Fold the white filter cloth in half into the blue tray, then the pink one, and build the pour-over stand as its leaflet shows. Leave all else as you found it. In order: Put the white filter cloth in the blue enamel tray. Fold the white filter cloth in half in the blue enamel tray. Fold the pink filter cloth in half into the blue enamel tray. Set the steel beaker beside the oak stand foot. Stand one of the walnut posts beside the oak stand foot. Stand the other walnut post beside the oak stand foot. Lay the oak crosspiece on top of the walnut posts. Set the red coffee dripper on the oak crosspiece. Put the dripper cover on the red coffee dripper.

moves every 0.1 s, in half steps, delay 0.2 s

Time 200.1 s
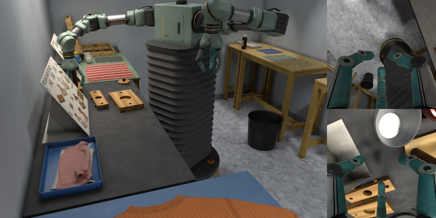C525 R371631621500600500554501584078t500453647i541523647m459523647e391556687 L549585534500600500402500479036t500526647i523486647m478487647e616541548

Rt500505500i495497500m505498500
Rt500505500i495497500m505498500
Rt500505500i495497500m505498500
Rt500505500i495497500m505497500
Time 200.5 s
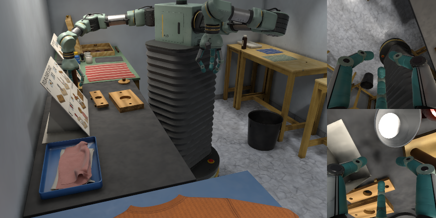C525 R371631621500600500554501584065t500460647i534520647m465520647e391556687 L549585534500600500402500479036t500526647i523486647m478487647e616541548

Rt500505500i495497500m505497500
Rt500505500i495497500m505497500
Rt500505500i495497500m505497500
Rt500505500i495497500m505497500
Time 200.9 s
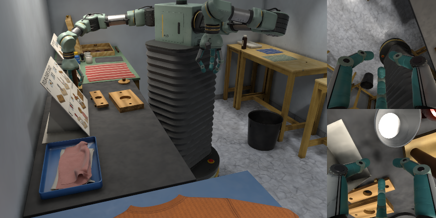C525 R371631621500600500554501584051t500466647i528517647m471517647e391556687 L549585534500600500402500479036t500526647i523486647m478487647e616541548

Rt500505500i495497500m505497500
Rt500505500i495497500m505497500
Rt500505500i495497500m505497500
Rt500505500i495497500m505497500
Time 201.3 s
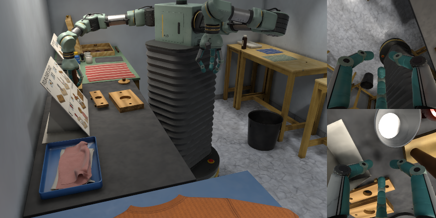C525 R371631621500600500554501584038t500473647i523513647m477514647e391556687 L549585534500600500402500479036t500526647i523486647m478487647e616541548

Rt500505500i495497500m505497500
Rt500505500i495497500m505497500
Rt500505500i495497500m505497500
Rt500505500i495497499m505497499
